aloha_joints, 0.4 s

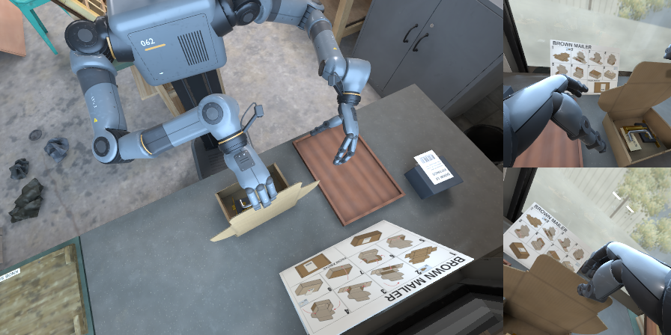R joints 64 19 -54 101 15 -88 65, 609 108 1130, 32 6 -95, 93 17 32, 23, tips 17 27 123, 25 66 125, 6 66 125, -14 66 121. L joints -21 59 19 126 78 -49 44, 502 344 1030, 18 -69 -71, -97 -25 0, 96, tips 17 13 122, 29 -106 123, 6 -107 125, -18 -107 121. Torso joints 692. Base. Camera 770 68 1690, -38 5 -92, 30 95 -7
[-0.363, 1.037, 0.336, 2.204, 1.367, -0.855, 0.766, 1.00, 0.017, 0.013, 0.122, 0.029, -0.106, 0.123, 0.006, -0.107, 0.125, -0.018, -0.107, 0.121, 1.111, 0.334, -0.946, 1.769, 0.270, -1.528, 1.133, 0.24, 0.017, 0.027, 0.123, 0.025, 0.066, 0.125, 0.006, 0.066, 0.125, -0.014, 0.066, 0.121, 0.692, 0.000, 0.000, 0.000]

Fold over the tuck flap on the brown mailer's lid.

[-0.363, 1.037, 0.336, 2.204, 1.367, -0.855, 0.766, 1.00, 0.017, 0.013, 0.122, 0.029, -0.106, 0.124, 0.006, -0.107, 0.124, -0.018, -0.107, 0.121, 1.064, 0.334, -0.983, 1.754, 0.223, -1.480, 1.152, 0.24, 0.017, 0.027, 0.123, 0.025, 0.066, 0.125, 0.006, 0.066, 0.125, -0.014, 0.066, 0.121, 0.692, 0.000, 0.000, 0.000]
